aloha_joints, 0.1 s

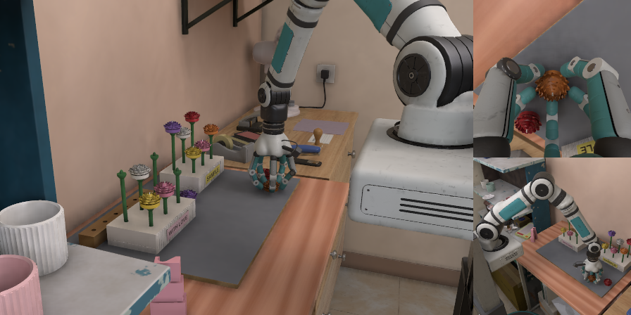R joints 44 49 102 0 30 -45, 438 -363 31, 0 0 -100, 100 3 0, 46, tips 0 -30 147, 30 -10 147, 19 26 147, -18 25 147, -30 -10 146. Torso joints 843. Base. Camera 102 824 521, 33 -89 -32, -94 -35 1
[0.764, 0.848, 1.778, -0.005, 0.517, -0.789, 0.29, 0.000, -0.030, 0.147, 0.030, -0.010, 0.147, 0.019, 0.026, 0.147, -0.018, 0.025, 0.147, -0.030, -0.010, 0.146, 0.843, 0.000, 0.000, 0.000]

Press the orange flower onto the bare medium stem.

[0.764, 0.847, 1.779, -0.005, 0.517, -0.789, 0.20, 0.000, -0.029, 0.146, 0.026, -0.008, 0.147, 0.019, 0.025, 0.146, -0.017, 0.024, 0.146, -0.028, -0.009, 0.147, 0.843, 0.000, 0.000, 0.000]
